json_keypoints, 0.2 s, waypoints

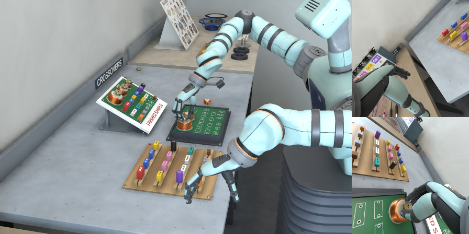R 542 -123 914, 0 0 -100, 87 50 0, 18, tips 12 24 104, 18 54 105, 3 54 105. L 475 470 994, 0 0 -100, -100 1 0, 81, tips 13 10 103, 18 -89 104, 3 -90 105. Base. Camera 530 1262 1538, 3 -91 -41, -100 -4 1
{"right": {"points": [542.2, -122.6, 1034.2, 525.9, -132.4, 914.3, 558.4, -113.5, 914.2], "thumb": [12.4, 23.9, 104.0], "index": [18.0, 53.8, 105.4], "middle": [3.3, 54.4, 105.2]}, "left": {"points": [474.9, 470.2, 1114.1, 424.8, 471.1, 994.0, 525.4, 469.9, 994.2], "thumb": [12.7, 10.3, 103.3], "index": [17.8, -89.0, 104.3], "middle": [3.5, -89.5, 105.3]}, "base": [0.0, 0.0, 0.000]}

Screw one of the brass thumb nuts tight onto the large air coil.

{"right": {"points": [543.0, -123.2, 1034.2, 531.0, -120.5, 914.3, 553.5, -125.9, 914.1], "thumb": [14.7, 41.5, 98.5], "index": [17.1, 41.4, 101.4], "middle": [3.7, 47.3, 102.4]}, "left": {"points": [475.2, 470.5, 1114.1, 424.8, 470.3, 994.1, 525.4, 470.4, 994.1]}, "base": [-0.3, -0.1, 0.001]}
